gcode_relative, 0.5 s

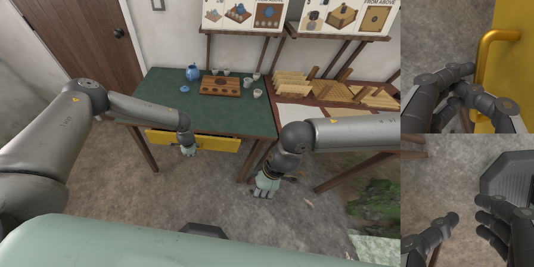R 348 -190 802, 1 0 -100, -100 -1 -1, 20, tips 0 -20 145, 23 18 147, 0 18 146, -23 18 147. L 552 117 688, 31 0 -95, 95 0 31, 0, tips 0 -7 138, 23 1 145, 0 -15 150, -23 2 145. Base. Camera 127 9 1382, 62 8 -78, 13 -99 0

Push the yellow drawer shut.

T1 G91 G1 X0.0 Y0.0 Z0.0 A0.0 B0.0 C0.0 S20.1
T2 G91 G1 X12.1 Y1.1 Z-1.0
